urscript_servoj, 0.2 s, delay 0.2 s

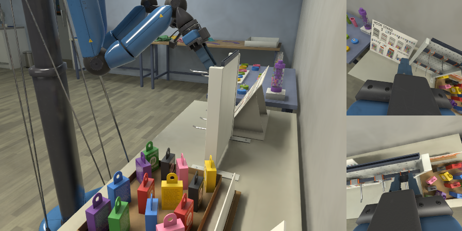R joints -1 0 130 -17 -98 24, 495 -272 1126, 50 -28 -82, -50 -87 0, 23. L joints -17 -9 141 0 -75 5, 490 88 1198, 80 -25 -54, -25 -97 7, 0. Torso joints 833. Base. Camera 258 -1136 1301, 12 92 -38, 99 -13 0
servoj([-0.0222, -0.0030, 2.2688, -0.3020, -1.7173, 0.4170]) # right
rq_move(192) # right
servoj([-0.3046, -0.1512, 2.4608, -0.0068, -1.3107, 0.0897]) # left
rq_move(255) # left
set_torso([0.833])
set_base([0.000, 0.000, 0.0000])

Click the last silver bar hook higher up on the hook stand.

servoj([-0.0076, 0.0173, 2.2378, -0.2996, -1.7029, 0.4049]) # right
rq_move(228) # right
rq_move(254) # left
set_base([0.000, 0.000, 0.0001])
